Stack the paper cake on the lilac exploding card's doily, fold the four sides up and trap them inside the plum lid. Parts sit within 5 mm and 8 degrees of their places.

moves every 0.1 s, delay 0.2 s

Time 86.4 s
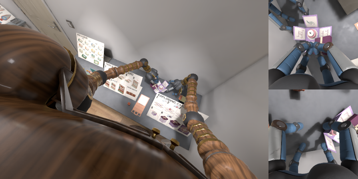C563 R599744379468594511460476588086t500447679i552500679m500552679r448500679e583650278 L553726396553583481466500406004t500512681i510500681m500489681r489500681e431643351

R507478496t500506499i491500498m500491498r509500498 L479493515508513503500t500549498i548500499m500447499r447500498e497483517
R498469499499502501500t500501500i499500500m500500501r500499500 L480496515508513504500t500528496i530500497m500467497r465500497
R487464503498504502500t500499501i501500501m500501501r499500501 L480498515508513504500t500511497i519499497m501483497r483499497
R474466508497507504500t500503501i497500501m500497501r503500501 L481500514507513503500r494499499
R461473511495509505500t500510500i490500500m500490500r511500500 L481501515507514503500t500502500
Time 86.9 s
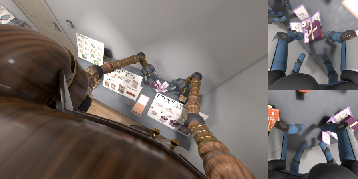C563 R601733378467594511462476589075t500452678i546500678m500546679r454500678e582652275 L541723405544588482445511418109t500565679i560501680m499437680r436501680e427636358

R453483513494510506500t500512500i488500500m500488500r513500500 L481505514507514504500i502500500
R452491514494511506500t500512500i488500500m500487500r513500500 L482508513507513504500
R454498514495511506500t500512500i488500500m500487500r513500500 L488507508505510502500e506491509
R457503513495510506500t500512500i488500500m500488500r508500500 L495502502e505494506
R463509510496508505500t500505500i494500500m500494500r506500500 Le505498503
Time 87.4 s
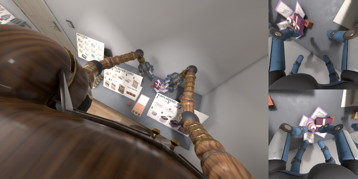C563 R578723385461592509481483597048t500466679i534500679m500533679r467500679e574651280 L531726413535592484425517436116t500568679i568500679m500432679r433500679e428631362

R470513507497507504500i498500499m500498499r503500499
R481511503498505503500t500504498i494500497m500493497r508500497 L501498498500500501500
R493504500t500503500i498500500m500499500r502500500
Rt500502499i496500499m500496499r503500499
R501499498t500504498i493500497m500493497r507500497 L500499498
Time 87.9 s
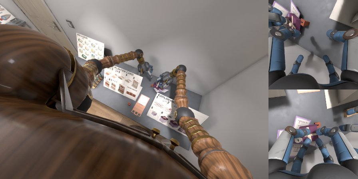C563 R562729390455589508495489599027t500476678i523500678m500522678r478500678e570649284 L530726414534593484423517438116t500568679i568500679m500432679r433500679e428630362

Rt500500501i501500501m500501501r499500501
R503500499502497500500
R509503500506492500500m500505502r495500502
R512507501508490500500t500499500
R511512502508491500500
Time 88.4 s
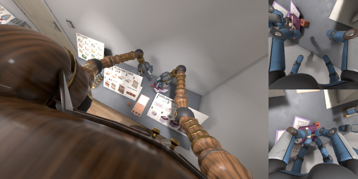C563 R563729391455589508491486599026t500477679i523500679m500522679r478500679e571649284 L530726414534593484423517438116t500568679i568500679m500432679r433500679e428630362

R505515502506493499500
R500516501
R497514500
R496511500
R496507499
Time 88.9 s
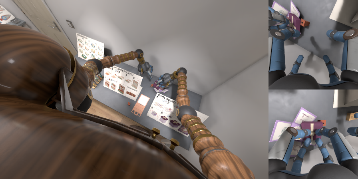C563 R566737393454588511479477595028t500476679i523500679m500524679r476500679e573646287 L530726414534593484423517438116t500568679i568500679m500432679r433500679e428630362

hold
hold
Rt500501500i499500500m500499500r501500500
Rt500505500i495500500m500495500r505500500
Rt500505500
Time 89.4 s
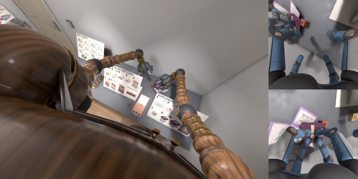C563 R565740393454588512479477595028t500476679i523500679m500524679r476500679e573645288 L530726414534593484423517438116t500568679i568500679m500432679r433500679e428630362

Rt500505500i494500500m500495500r505500500
Rt500505500i494500500m500494500r506500500
Rt500505500i494500500m500494500r506500500
Rt500505500i494500500m500494500r506500500
Rt500502499i496500498m500497498r504500498
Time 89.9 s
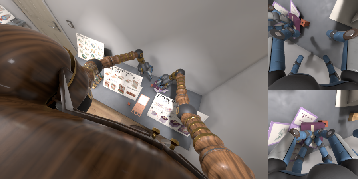C563 R565740393455588512479477595014t500483679i516500680m500517680r483500680e573645288 L530726414534593484423517438116t500568679i568500679m500432679r433500679e428630362

Rt500505497i492500495m500492495r508500495
Rt500508495i488500492m500488492r512500492
Rt500508495i487500492m500487492r513500492
Rm500488493
hold
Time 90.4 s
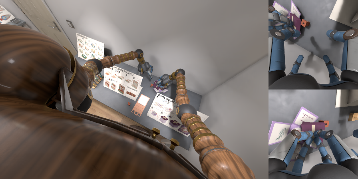C563 R565740393455588512479477595010t500485679i515500679m500515679r485500679e573645288 L530726414534593484423517438116t500568679i568500679m500432679r433500679e428630362

hold
hold
R500497498
R500496498
R501495498
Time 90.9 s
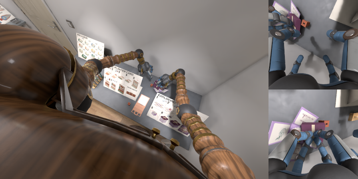C563 R565740393455588512479477595010t500485679i514500679m500515679r485500679e572645287 L530726414534593484423517438116t500568679i568500679m500432679r433500679e428630362

R501493498
R500489498
R500486498
R500481498
R502475498500500501500
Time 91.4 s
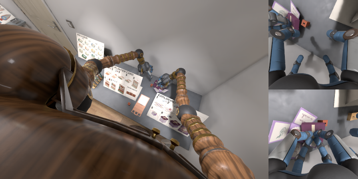C563 R565736393455588512480477595010t500485679i514500679m500515679r485500679e572647286 L530726414534593484423517438116t500568679i568500679m500432679r433500679e428630362

R509471496499502501500
R518471492498504502500 L502499498t500503500i503500500m500497500r497500500
R529476489496508504500 L508500493501501501500t500504500i504500500m500496500r495500500
R538483487494513506500 L515501488501502502500
R541491486492515507500 L519503484502503503500
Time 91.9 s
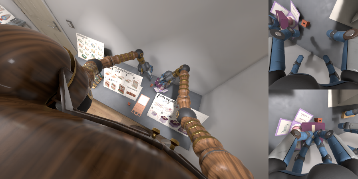C563 R570723391454588512485478596010t500485679i514500679m500515679r485500679e575650282 L531726414534593484423517438119t500570679i569500679m500431679r431500679e429631362

R541497485492515507500 L518504483503504504500
R540501486493514506500 L515505482502504504500
R537505486493513506500 L512504482502505504500
R532509487493512505500 L507503482502505504500e512497505
R526511489494509504500 L504502483502504504500
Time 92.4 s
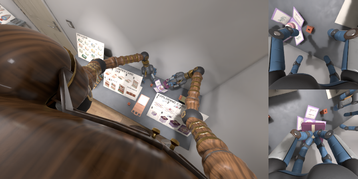C563 R592720384447583514514492599010t500485679i514500679m500515679r485500679e583647281 L539729405526595485418514444124t500572679i571500679m500428679r428500679e435631364

R515507493497505502500 L501501489
hold
R500499498
hold
R501499498 L502499498500499500500t500497500i497500500m500503500r503500500
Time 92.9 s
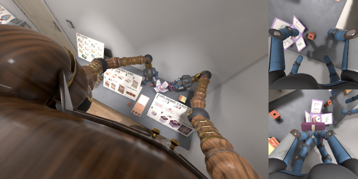C563 R601724381444581515525500597010t500485679i514500679m500515679r485500679e587645282 L540730400522597486415511448124t500572679i571500679m500428679r428500679e436630364

R506499495 L509499496500493503500t500492500i492500500m500508500r508500500
R512499492 L516498493500487506500t500488500i488500500m500512500r512500500
R516499490 L523498490500484507500t500488500i488500500m500512500r512500500
R517499489 L527498488500484507500t500488500i488500500m500512500r512500500
R517499489 L529498488501484506500t500488500i488500500m500512500r512500500e535497503
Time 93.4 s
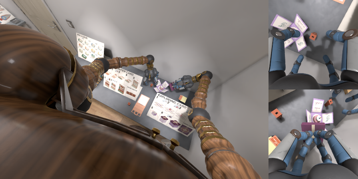C563 R605724379444582515525500597010t500485679i514500679m500515679r485500679e590645281 L545730399518598488423507437105t500562679i562500679m500437679r437500679e443631365

R517498489 L529498488502484506500t500488500i488500500m500512500r512500500e536496502
R516498490 L529498488502484506500t500493500i488500500m500512500r512500500e538497500
R515499490 L530500488502483505500t500494500i495500500m500505500r505500500e540498498
R513499490 L529501488502483505500t500496500i496500500m500505500r505500500
R512498491 L527502489502484505500t500496499i496500499m500504499r504500499
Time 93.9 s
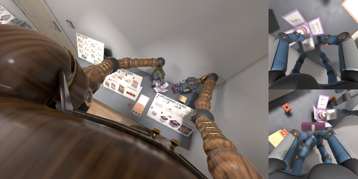C563 R614724374444581515525500597010t500485679i514500679m500515679r485500679e594644280 L561730393509599494446499416070t500545679i545500679m500455679r455500679e461630365

R512498492 L523505490503484505500t500499500i498500500m500502500r502500500
R510499493 L517507492503485504500r501500500
R505499495 L509505494502491502500
hold
hold
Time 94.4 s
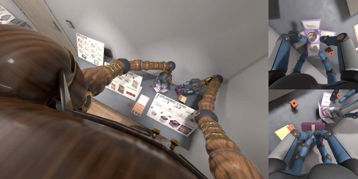C563 R620724371444581515525500597010t500485679i514500679m500515679r485500679e596643279 L573733389500600499473499404064t500542679i542500679m500458679r458500679e477630362

R498499499
L499499500500500500500
Rm500489494r512499493 L499499499
hold
R498498499
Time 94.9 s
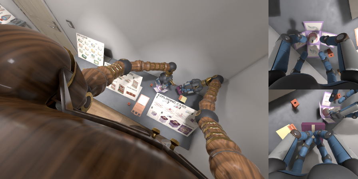C563 R621724370444581515525500597010t500485679i514500679m500515679r485500679e597643279 L574733389500600499474499403064t500542679i542500679m500458679r458500679e477630361

hold
hold
hold
L499511501
L498523501501500500500
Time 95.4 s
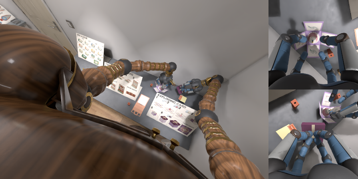C563 R620724371444581515525500597010t500485679i514500679m500515679r485500679e596643279 L573733389500600499474499403064t500542679i542500679m500458679r458500679e477630361

L498526500e515504491
L499522500e515502493
L499518499
L499516498
L499513499
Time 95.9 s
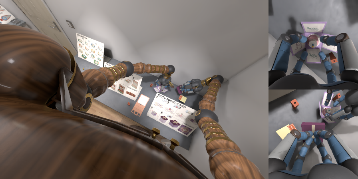C563 R620724371444582515525500597010t500485679i514500679m500515679r485500679e596643279 L573744389500600500474500403064t500542679i542500679m500458679r458500679e482632357

L499510499
L498505499
hold
hold
Lt500497500i497500500m500503500r502500500
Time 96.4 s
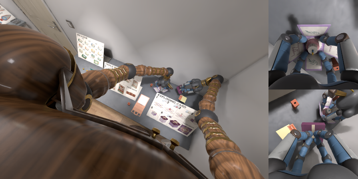C563 R620724371444581515525500597010t500485679i514500679m500515679r485500679e596643279 L573750389500600500474500403064t500542679i542500679m500458679r458500679e485634355

Lt500491500i491500500m500509500r508500500
Lt500488500i488500500m500512500r512500500
Lt500489500i488500500m500512500r512500500
Lt500494500i494500500m500506500r505500500
Lt500499499i498500499m500502499
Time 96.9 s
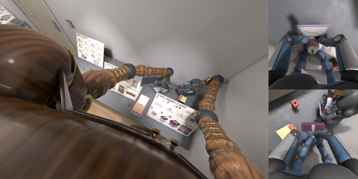C563 R620724371444581515525500597010t500485679i514500679m500515679r485500679e596643279 L573750389500600500474500403044t500531679i533500679m500467679r467500679e485634355

Lt500496498i495500497m500506497r504500498
Lt500493497i490500495m500511495r509500496
Lt500494497i491500496m500509496
Lt500499499i498500499m500502499r502500499
Lt500502501i501500501m500498501r498500501
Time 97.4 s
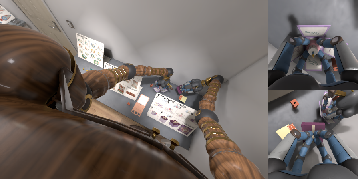C563 R620724371444581515525500597010t500485679i514500679m500515679r485500679e596643279 L573750389500600500474500403038t500528679i529500679m500470679r471500679e485634355

Lt500502501i502500501r497500501
Lt500503500i503500500m500497500r497500500
Lt500503500i503500500m500497500r497500500
Lt500506500i506500500m500494500r494500500
Lt500508500i508500500m500493500r493500500
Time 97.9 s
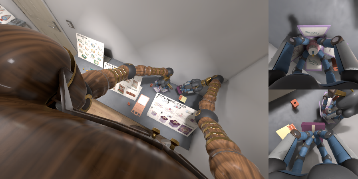C563 R620724371444581515525500597010t500485679i514500679m500515679r485500679e596643279 L573750389500600500474500403044t500532679i532500679m500468679r468500679e485634355

hold
Li503500500
hold
Rt500509495i487499493m500490495r512500494
L499498499
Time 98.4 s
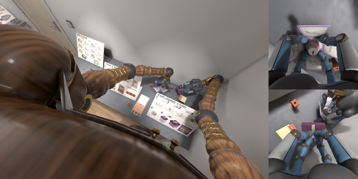C563 R620724371444581515525500597010t500485679i514500679m500515679r485500679e596643279 L573750389500600500474500403060t500540679i540500679m500460679r460500679e485634355

L499491499
L499484500
L498477500
L499473499e494491510
L499469499e494489511
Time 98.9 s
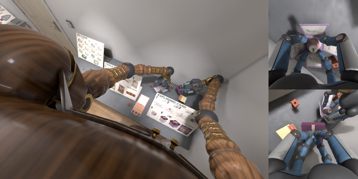C563 R620724371444581515525500597010t500485679i514500679m500515679r485500679e596643279 L573744389500600500474500403060t500540679i540500679m500460680r460500679e481633358

L499469498e495490510
L499480499
L499493499
hold
hold
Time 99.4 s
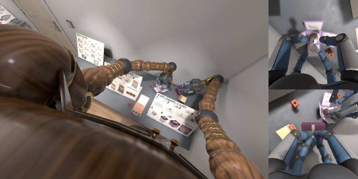C563 R620724371444581515525500597010t500485679i514500679m500515679r485500679e597643279 L573733389500600500474501403060t500540679i540500679m500460680r460500679e477629362

hold
hold
L498500500
hold
L498499499
hold
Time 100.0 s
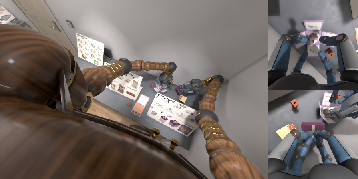C563 R620724371444581515525500597010t500485679i514500679m500515679r485500679e596643279 L573733389500600500474500403060t500540679i540500679m500460680r460500679e477629362

L499499499
R499499499500500499500 L498499500500501500500t500502500i502500500m500498500r498500500
R496499500502502494500 L490500501500507499500t500507500i508500500m500492500r492500500
R492498501504503488500 L481501503499514497500t500512500i513500500m500487500r487500500
R487496502505503486500 L472502505499516496500t500516500i516500500m500484500r484500500
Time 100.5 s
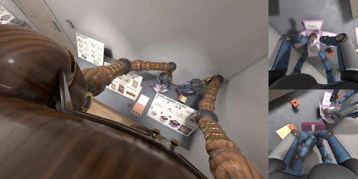C563 R620724371447583516526498596010t500485679i514500679m500515679r485500679e594646277 L571733390500600500469500405066t500543679i542500679m500458680r458500679e474630362

R484495505506503486500 L467503507500517496500t500517500i517500500m500483500r483500500
R479497509505502487500 L465505508500517497500t500517499i518500499m500482499r482500499e469500504
R475499512504502491500 L466506509500517497500t500517499i518500499m500482499r482500499e470499504
R475502514500500500500 L467506510500516497500t500515500i516500500m500484500r484500500e470500502
R476504513497499508500 L467506508500516497500m500489500r489500500e471500501
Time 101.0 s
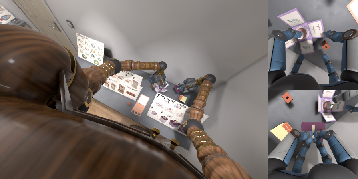C563 R612723376470592526529483594010t500485679i514500679m500515679r485500679e580658267 L555736394507600499440503420119t500570679i568500679m500432679r432500679e456631365

R480505511496498513500 L468507507500517497500t500504500e472499500
R483507508495497515500 L470508507500517497500e476500498
R486508506495497514500 L476510505501516496500e482500498
R488509504496498512500 L483511502501515496500
R493505500498499507500 L491507500501509498500
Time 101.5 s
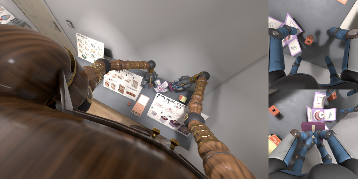C563 R600727381449585517527497596010t500485679i514500679m500515679r485500679e585648279 L539741398514599496419509443138t500579679i578500679m500421679r421500679e439632364

R498500498
hold
L500498498
hold
hold
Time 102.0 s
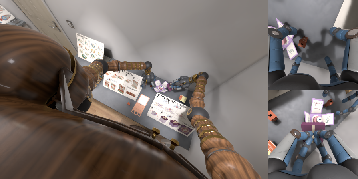C563 R598728382444582515526500597010t500485679i514500679m500515679r485500679e587645283 L536743399515599496414511450138t500579679i578500679m500421679r421500679e437632363

L501499499
hold
hold
hold
R496505499 L501505499500501501500
R493511500501500500500 L501510499
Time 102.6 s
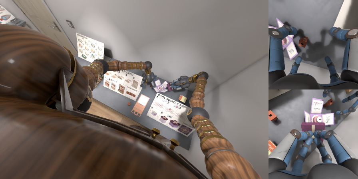C563 R598728382444582515526500597010t500485679i514500679m500515679r485500679e587645283 L537743399515599496414511449138t500579679i578500679m500421679r421500679e437632363

R492512501 L501510498501501500500
R493508501t500508495i488500493m500489494r512500493 L501506499t500498500i498500500m500502500r502500500
R494501500 L503502498500500497500t500496500i496500500m500504500r505500500
R494496499 L506499497498500495500t500497500i499500500m500502500r502500500
R493494499 L507498496498500493500t500499500i499500500m500502500r502500500
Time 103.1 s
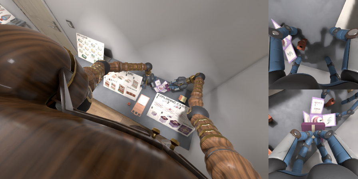C563 R595733383444581515526500597010t500485678i514500679m500515679r485500679e586644284 L538747398516599496414512451135t500577679i577500679m500423679r423500679e439634362

R494493500 L507498497498500493500t500496500i493500500m500507500r507500500
R494494500 L507498497498500493500t500498500i498500500m500502500r502500500
R494495500 L507498497499500494500t500495500i495500500m500505500r505500500
R494496499 L507498497499499495500t500496500i496500500m500504500r504500500
R496496499 L506497496499499495500t500495500i495500500m500505500r505500500
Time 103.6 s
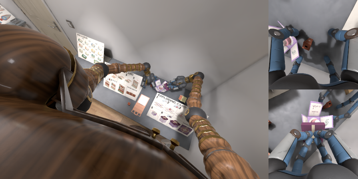C563 R592731384444582515526500597010t500485678i514500679m500515679r485500679e584646283 L542746397528596492416521450126t500573679i572500679m500427679r428500679e437637359

R497496499 L505496496499499496500t500495500i495500500m500505500r505500500
R497496499 L505496496499498497500t500497500r504500500
R496496499 L505498495499498497500t500494499i491500499m500509499r509500499
R496496500 L506499495499498496500t500496500i496500500m500504500r504500500e502502498
R497497500 L507499495499498496500t500495500i496500500m500504500r504500500
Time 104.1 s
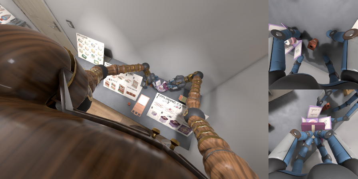C563 R589729384444582515526500597010t500485678i514500679m500515679r485500679e583647282 L546745396535593491419525447110t500565679i564500679m500435679r436500678e435639357

R497497500 L507499495499498496500t500498500i497500500m500503500r503500500
R496497499 L508501495499498497500t500495499i491500498m500509498r508500499
R496497499 L508501496499498497500t500496500i496500500m500504500r504500500
R496497499 L508501495499498496500t500496501i497500501m500504501r503500501
R496497500 L507501495499498496500t500497501i497500501m500503501r503500501
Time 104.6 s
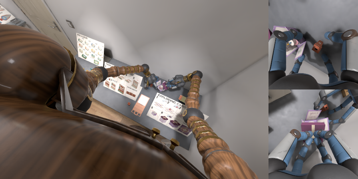C563 R587728385444582515526500597010t500485678i514500679m500515679r485500679e582647282 L550746394542590490423529444094t500558678i556500678m500444678r444500678e436641354

R496497499 L506501496t500496500i496500500m500504500r504500500
R496497499 L506500497500500499500t500498499
R497498499 L507500497500500499500t500494499i492500498m500508498r507500498
R497498499 L507500498500500499500t500496500i495500500m500504500r504500500
R496498500 L506500498500501499500t500497501i496500501m500504501r503500501
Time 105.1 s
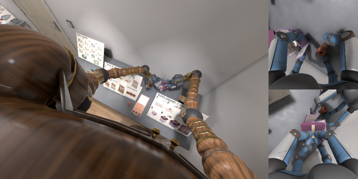C563 R585727386444582515526500597010t500485678i514500679m500515679r485500679e580648282 L554747393546588489425532442084t500553678i551500678m500449678r449500678e438643353

R496498500 L506499498500502499500t500497501i497500501m500503501r503500501
R496497499 L506500498500502499500t500496500i496500500m500504500r504500500
R496497499 L505500499501502499500t500495500i494500500m500505500r505500500
R496498499 L505500499501502499500t500495500m500505500r505500500
R496498499 L505499498501502499500t500495500i495500500m500505500r505500500
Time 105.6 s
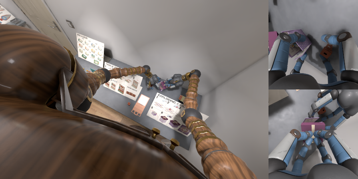C563 R583727386444582515526500597010t500485678i514500679m500515679r485500679e579648282 L557747393547587488424533444071t500546679i544500679m500455679r455500679e441643353

R496498499 L505499498500502499500t500495500r504500500
R496498500500500499500 L503500499500502499500t500497499i495500499m500505499r504500499
R493499501498500494500 Lt500494498i490500497m500509497r509500497
R490501501497500488500 L501499498t500493497i489499496m500511496r511500496
R489501501496500485500 Lt500495498i493499497
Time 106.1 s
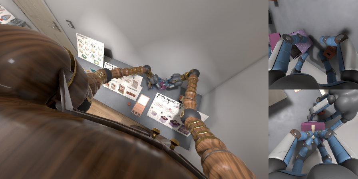C563 R580727387447584514526500597010t500485678i514500679m500515679r485500679e577649282 L559748393548587487423535447056t500539678i536501678m500463678r462500678e442643353

R488502501496500484500t500507497i487500493 Lt500504502i508499503m501493503r494500503
R489502502496500485500 Lt500505503i512500504m501488505
R491503501496500486500 Li510500503m501491503
R495503501497500487500 Lm500497501
R497503499497499489500 L500499499t500502500i502500500m500498500r497500500
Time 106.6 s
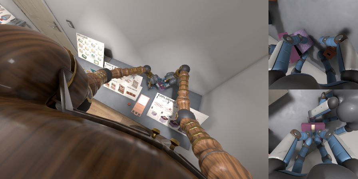C563 R576729389473596507526500597010t500485679i515500679m500515679r485500679e571651282 L559748393548587487423535447059t500539679i539500679m500460679r462500679e443643353

R499502498498500492500 L496498498
R500502498499500494500 L492496497501500501500t500502500r498500500
R498503498498500493500 L488496496501500503500t500504500i503500500m500497500r496500500e493495505
R497502499498500492500 L485495497501500505500t500502500i502500500m500498500r498500500
R497503500498500492500 L486495499502500506500t500505500i505500500m500495500r495500500
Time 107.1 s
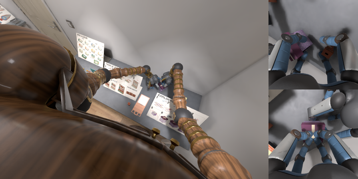C563 R575731389490599503526500597010t500485679i514500679m500515679r485500679e567650283 L556747392546588488422534447065t500542679i542500679m500458679r458500679e439643354

R498504499498500492500 L489496501502500506500t500502500i502500500m500498500r498500500
R499503499 L493497501501500505500t500505500i505500500m500495500r495500500
R500502499 L495497501501500504500r496500500
R501501498500500500500
R501501498 L499498498
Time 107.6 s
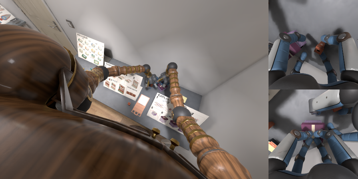C563 R575733389500600500526500597010t500485679i515500679m500515679r485500679e566649285 L550745393538592490419528448077t500548679i548500679m500452679r452500679e437640356

hold
hold
R501500498
R501499498t500506497i490500495m500492496r509500496
Rt500502499i497500499m500497499r503500499
Rt500499500i501500500m500501500r499500500
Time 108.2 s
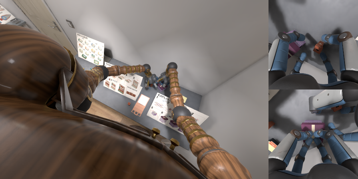C563 R575733389500600500526500597011t500485679i515500679m500515679r485500679e566649285 L550745393537592490419527448078t500549679i549500679m500451679r451500679e437639356

Rt500499500m500501500
Rt500498499i502500499m500502499r498500499
Rt500498499i502500499m500502499r498500499
Rt500494500i507500500m500506500r494500500
Rt500494500i507500500m500507500r494500500
hold
